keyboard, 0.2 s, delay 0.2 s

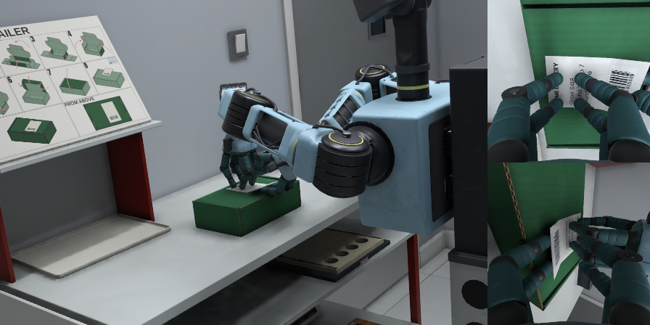R 2 457 1603, -64 51 58, -38 -86 34, 32, tips 19 -28 130, 19 20 131, -19 21 131, -19 -28 130. L -54 476 1651, -2 100 2, 74 2 -67, 13, tips 19 14 131, 19 -15 131, -19 -15 131, -19 15 131. Base. Camera 1412, -3 25 97, 99 11 0

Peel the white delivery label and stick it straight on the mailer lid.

R> r1 k1 x10 thumb 0 1 0 index 0 -1 0 middle 0 -1 0 ring 0 1 0 L> z5
